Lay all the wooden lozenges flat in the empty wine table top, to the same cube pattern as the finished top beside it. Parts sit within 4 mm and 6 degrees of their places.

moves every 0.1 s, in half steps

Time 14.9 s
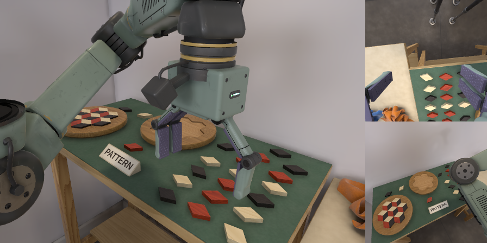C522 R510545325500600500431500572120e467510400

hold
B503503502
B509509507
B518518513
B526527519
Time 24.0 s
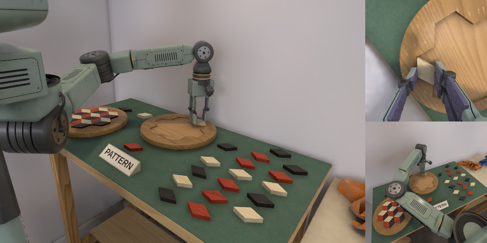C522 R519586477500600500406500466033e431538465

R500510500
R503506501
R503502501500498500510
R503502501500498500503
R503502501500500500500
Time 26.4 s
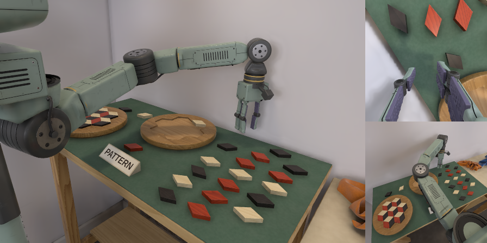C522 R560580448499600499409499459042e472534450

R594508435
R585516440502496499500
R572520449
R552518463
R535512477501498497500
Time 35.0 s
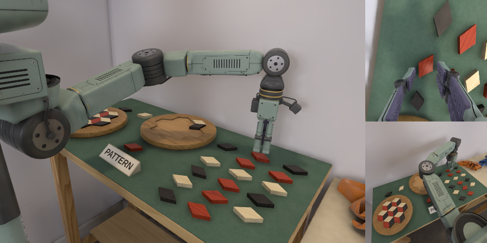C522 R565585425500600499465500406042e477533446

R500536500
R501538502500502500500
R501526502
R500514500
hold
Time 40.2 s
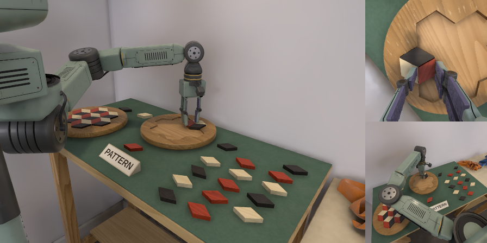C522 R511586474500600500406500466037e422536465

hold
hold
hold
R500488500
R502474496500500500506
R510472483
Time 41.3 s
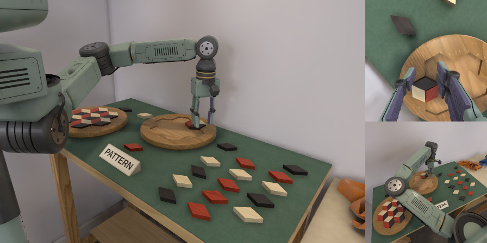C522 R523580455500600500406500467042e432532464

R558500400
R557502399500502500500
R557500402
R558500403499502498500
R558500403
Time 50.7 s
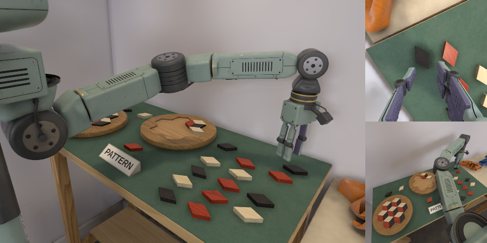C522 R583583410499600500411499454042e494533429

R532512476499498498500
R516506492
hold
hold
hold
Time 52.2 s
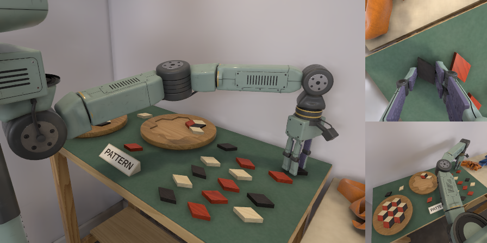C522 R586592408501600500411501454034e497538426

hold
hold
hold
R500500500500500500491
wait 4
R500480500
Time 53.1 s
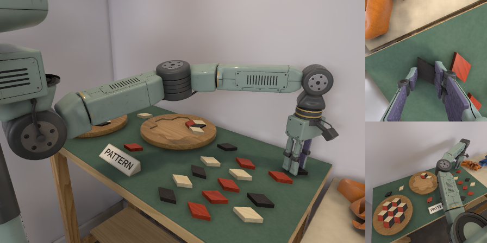C522 R586592408500600500411501454033e497538426

R498462501
R484452508500490500500
R467456520500480500500
R446468534498474501500
R428478544498472501500
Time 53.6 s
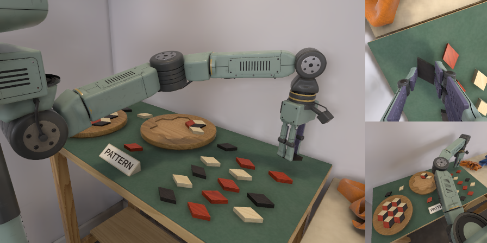C522 R579582412501600500417501444033e491532432

R416488551498468501500
R410494553498468501500
R409498554499470503500
R407500555499470503500
R410500556499470503500
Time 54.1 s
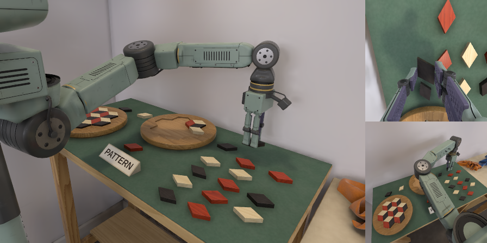C522 R555580426501600500437501423033e468528450

R411500555498470501500
R409502554498468501500
R407502555498468501500
R411500555499470503500
R413500554499470503500
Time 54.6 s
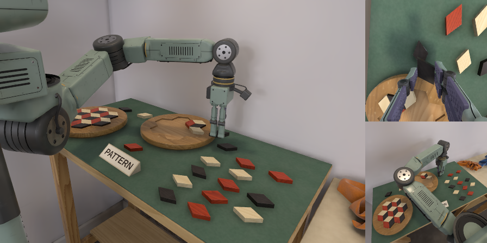C522 R531580441501600500461500408033e443525460

R421502548501470502500
R431504541500474500500
R450506529498480501500
R466508521498486501500
R485506510501492502500
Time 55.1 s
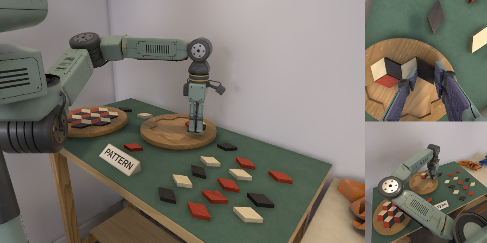C522 R515581451500600499482500402033e425525462

hold
hold
hold
R500510500e501512504
R500518500
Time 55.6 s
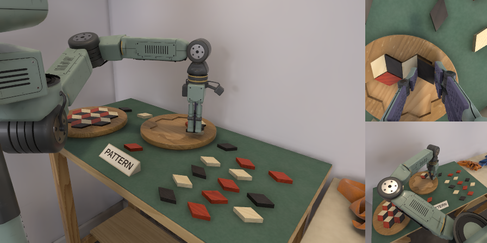C522 R514582451500600500483500401033e425525462

R501518502
R501510502
R501506502
R502504506
R502504506
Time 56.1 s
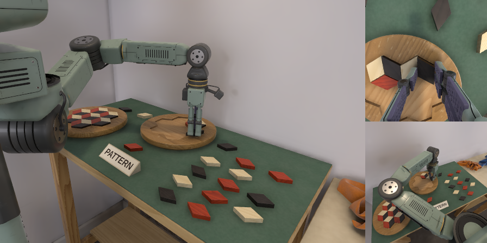C522 R515585452500600500483500401033e425527463

R501504502
hold
R502502499
hold
hold
hold
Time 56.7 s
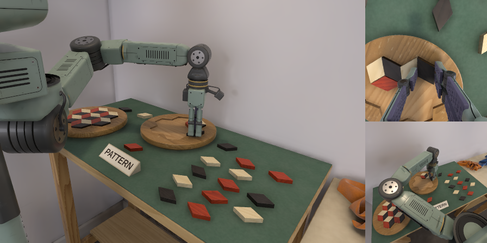C522 R515586452500600500483500401033e425527463

R500500500500500500510
R500500500500500500503
hold
hold
hold
hold
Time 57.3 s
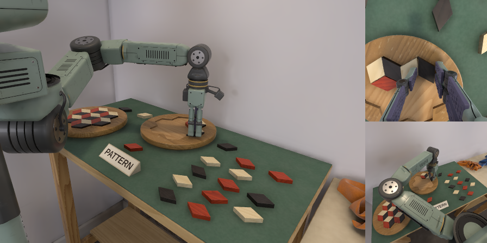C522 R515586452500600500483500401036e425527463

R500488500
R502474496500500500506
R513472487
R530480473
R551488454500502500500
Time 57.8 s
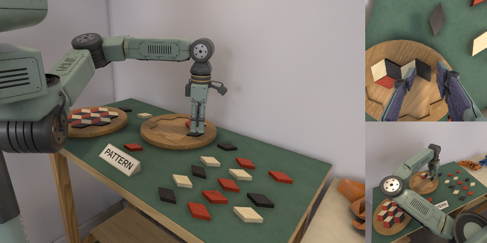C522 R518581449500600500483500401042e429525462

R566494437
R578498426
R581500424
R581500424500502500500
R580500422
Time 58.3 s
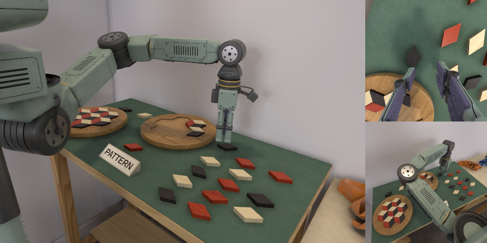C522 R538580430499600500482500402042e452523456

R582500421499502498500
R583500423
R585504421
R580508425
R575514428
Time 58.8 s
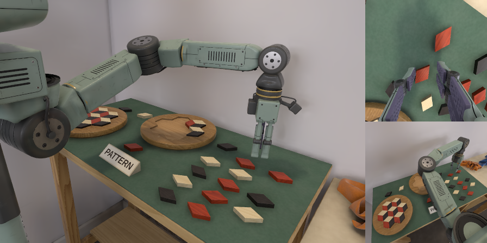C522 R560581409499600500481500402042e477525443

R562520442501502497500
R548518456
R532512472
R515506487
hold
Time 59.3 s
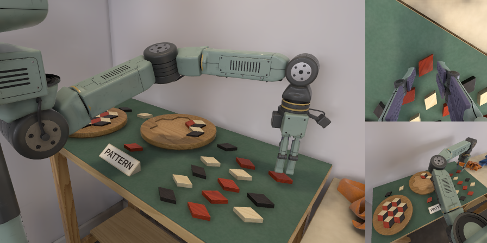C522 R571585398500600500480500402042e488528433

R499500503500500500500
hold
R500500500
R500504500
R500520500
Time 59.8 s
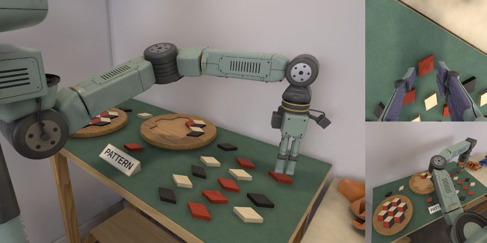C522 R571585398500600500480500402042e488528433

R501536502
R501536502
R500526500
R499512498
R500506500
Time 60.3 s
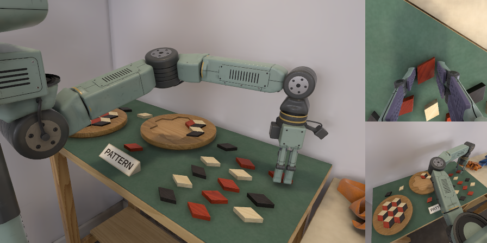C522 R571592398500600500480500402042e489531434

hold
R500500500500500500483
hold
hold
hold
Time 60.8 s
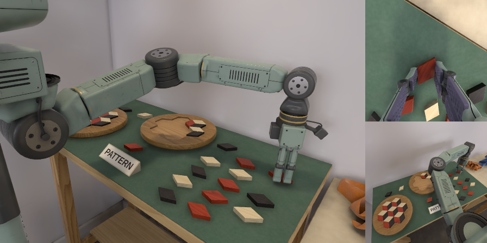C522 R571592398500600500480500402034e489531434

hold
hold
R500500500500500500491
hold
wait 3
R500480500
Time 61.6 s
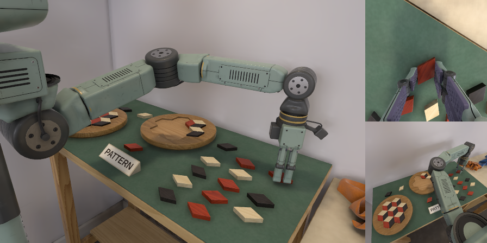C522 R571592398500600500480500402033e489531434

R497462502500502500500
R486452512500512500500
R470456527500522500500
R452466547498528501500
R435478561498532501500
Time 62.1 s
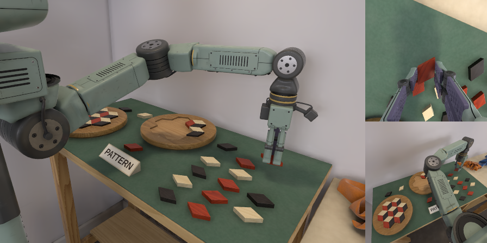C522 R564581406500600500464500407033e482526439

R424488570500534500500
R419496574501534502500
R419500574499532503500
R419500574499532503500
R417500577499534503500
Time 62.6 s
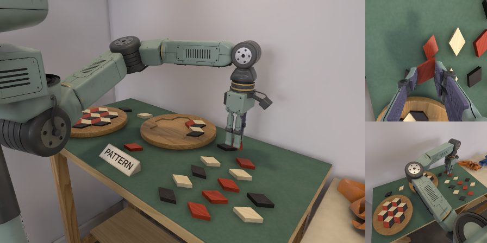C522 R542580425500600500437500423033e459526454

R418500575501534502500
R419502574500534500500
R420502575498534501500
R419500576499532503500
R421500572501532502500
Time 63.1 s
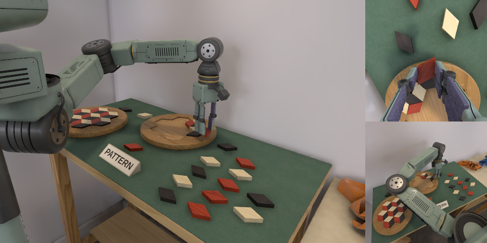C522 R520580446500600500416500446033e435529463

R426502566501532502500
R439504556501530502500
R456508542500522500500
R471508529500516500500
R486506514
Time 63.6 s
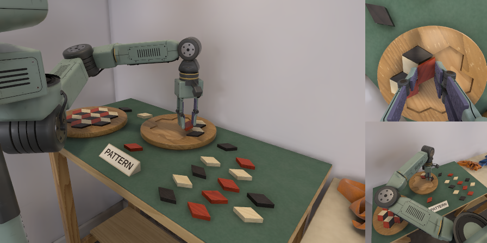C522 R508582458501600500406500465033e418534465

hold
R500500500501500502500
hold
R502502499
R501510497
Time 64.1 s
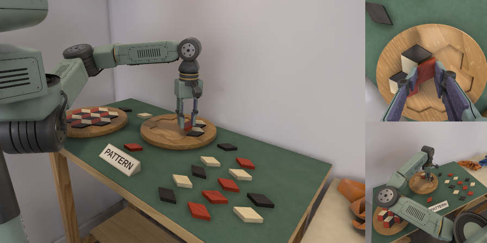C522 R508582458500600500406500465033e418534465

R501516497
R501516497
R500512500
R503506501
R506504501
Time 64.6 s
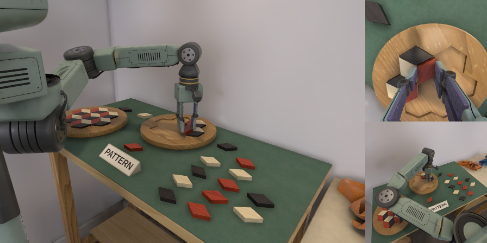C522 R508585457500600500406500465033e418535465

R506504501
R503504501
R502502499
R501502497500500500510
R500502500500500500503
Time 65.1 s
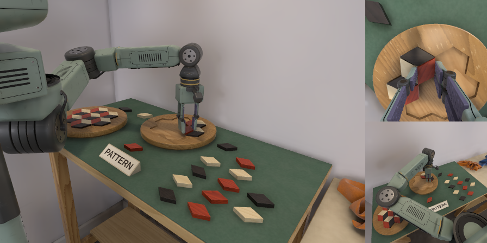C522 R508586457500600500406500465035e419536465

R500502500
hold
hold
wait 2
R500488500
R502474496500500500506
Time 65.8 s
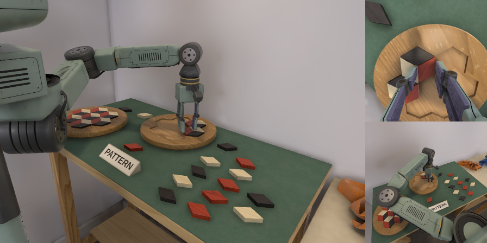C522 R509584457500600500406500465037e419535465

R510472486
R519480471500498500500
R531488450498496501500
R542494433500496500500
R548498424500496500500
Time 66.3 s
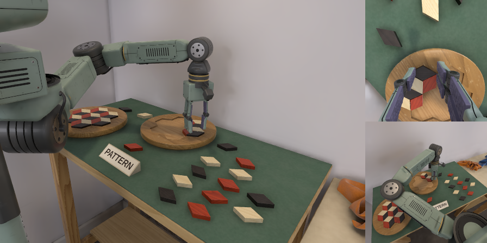C522 R516580445500600500407500463042e427531464

R551498418500496500500
R552500417500496500500
R552500417500496500500
R552500417499494498500
R552500419
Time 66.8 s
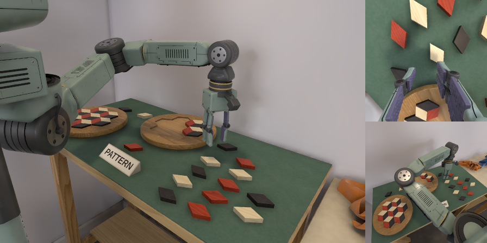C522 R530580422500600500409500459042e446528460

R552504417499496498500
R552508419500496500500
R548516424500496500500
R540520434499496498500
R528518452
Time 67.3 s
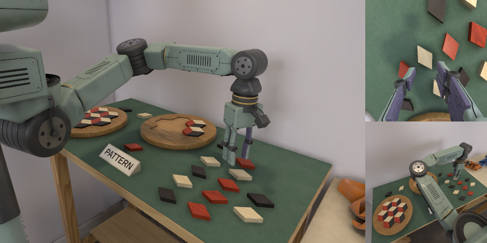C522 R542584403500600500410500456042e465527452

R520510469499498498500
R510504486
hold
hold
hold
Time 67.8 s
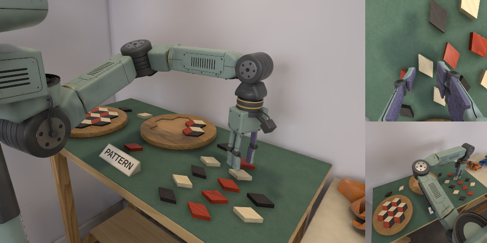C522 R544585400500600500411500455042e469528450

R501520502
R501538502
R500538500
R500526500
R500514500
